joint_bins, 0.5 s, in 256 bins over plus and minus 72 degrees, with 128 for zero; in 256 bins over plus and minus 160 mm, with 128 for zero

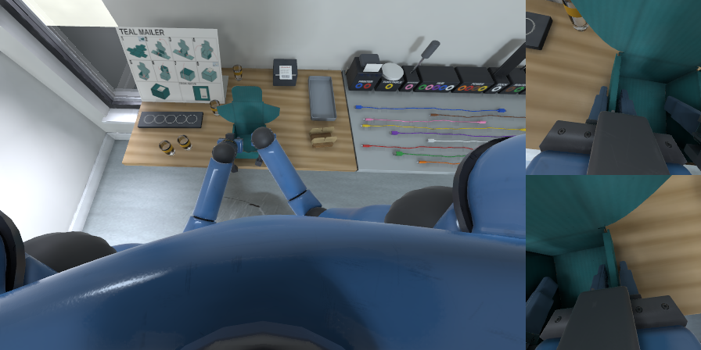R joints -25 6 99 -17 -80 33, 543 -70 818, 49 -9 -87, -15 -99 1, 24. L joints -22 -1 102 -11 -59 15, 557 59 825, 68 -11 -72, -15 -99 0, 24. Torso joints 662. Base. Camera 88 -7 1562, 37 -5 -93, -12 -99 0

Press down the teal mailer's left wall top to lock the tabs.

122 123 153 123 113 127 66 130 141 118 135 104 122 55 128 128 128 128
